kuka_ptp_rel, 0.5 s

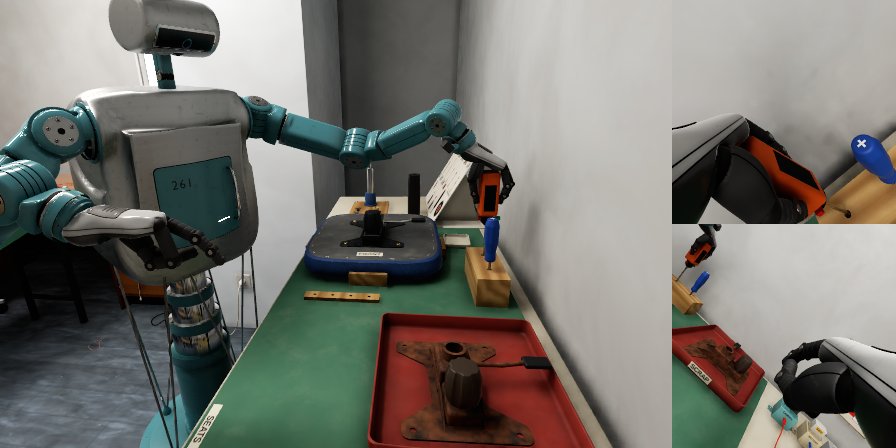R joints 21 50 1 123 68 -60 -5, 499 -262 265, 35 24 -91, 74 52 43, 0, tips 33 78 94, 29 109 121, 5 40 64. L joints 68 39 -32 67 25 -82 36, 657 452 233, 2 5 -100, -85 -52 -4, 36, tips 12 -22 124, 21 -72 126, 5 -73 125. Torso joints 300. Base. Camera 967 -477 492, -62 72 -32, 77 64 -5

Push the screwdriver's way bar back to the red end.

L: PTP_REL {A1 -3.67, A2 -0.45, A3 0.00, A4 -1.06, A5 -1.07, A6 4.14, A7 1.25}
L: GRIP(21.1)
